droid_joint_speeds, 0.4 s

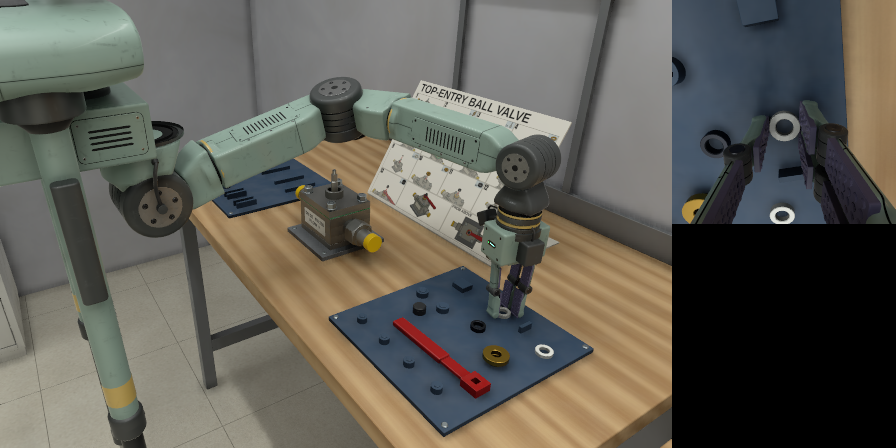R joints -2 106 96 82 73 87 -159, 676 -369 21, 0 0 -100, 98 -18 0, 24. Torso joints 589. Base. Camera 73 -834 534, 46 76 -46, 85 -52 0

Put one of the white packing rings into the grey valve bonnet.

[-0.21, 0.19, -0.18, 0.14, -0.17, 0.15, 0.02, 0.81, 0.000, 0.000, 0.000, 0.000]
